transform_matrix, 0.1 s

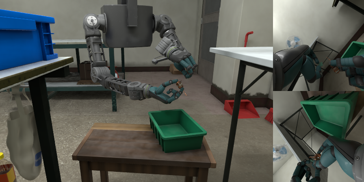R 659 18 608, 51 55 66, 60 33 -73, 14, tips 17 28 124, 16 68 125, 6 45 62, -10 43 56. L 692 56 644, 54 34 -77, -84 30 -46, 2, tips 17 -34 106, 18 -58 108, 6 -44 67, -10 -41 60. Base. Camera 1310 -381 814, -91 30 -29, 32 95 -2
right matrix: 0.621 0.596 0.509 0.659 -0.768 0.332 0.548 0.018 0.158 -0.731 0.664 0.608; gripper: 0.014; thumb: 0.017 0.028 0.124; index: 0.016 0.068 0.125; middle: 0.006 0.045 0.062; ring: -0.010 0.043 0.056
left matrix: -0.077 -0.838 0.541 0.692 -0.891 0.301 0.339 0.056 -0.447 -0.456 -0.770 0.644; gripper: 0.002; thumb: 0.017 -0.034 0.106; index: 0.018 -0.058 0.108; middle: 0.006 -0.044 0.067; ring: -0.010 -0.041 0.060
base: 0.000 0.000 0.000

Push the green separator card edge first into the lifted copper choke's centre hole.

right matrix: 0.622 0.596 0.508 0.659 -0.767 0.331 0.550 0.017 0.160 -0.731 0.663 0.608; gripper: 0.000; thumb: 0.017 0.042 0.120; index: 0.017 0.052 0.121; middle: 0.006 0.045 0.063
left matrix: -0.079 -0.837 0.541 0.692 -0.891 0.303 0.338 0.053 -0.446 -0.455 -0.770 0.642; gripper: 0.000; thumb: 0.017 -0.035 0.105; index: 0.019 -0.056 0.107; middle: 0.006 -0.044 0.066
